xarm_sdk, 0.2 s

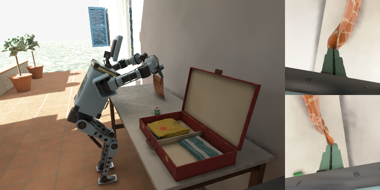R 655 -76 1072, 48 -1 -88, 88 1 48, 2. L 652 178 1074, 48 0 -88, -88 0 -48, 2. Base. Camera -104 -1738 1480, 30 90 -31, 95 -32 -3
right.set_servo_cartesian([655.5, -76.5, 1072.0, 151.5, 0.7, 90.2])
right.set_gripper_position(14)
left.set_servo_cartesian([651.9, 178.1, 1073.9, -151.5, -0.1, -89.9])
left.set_gripper_position(14)
base.move(0.0, 0.0, 0.0)

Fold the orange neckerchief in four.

right.set_servo_cartesian([635.8, -75.6, 1050.1, 151.6, 0.8, 90.2])
right.set_gripper_position(4)
left.set_servo_cartesian([633.2, 178.5, 1050.9, -151.7, -0.1, -89.9])
left.set_gripper_position(0)
base.move(0.0, -0.2, 0.0)
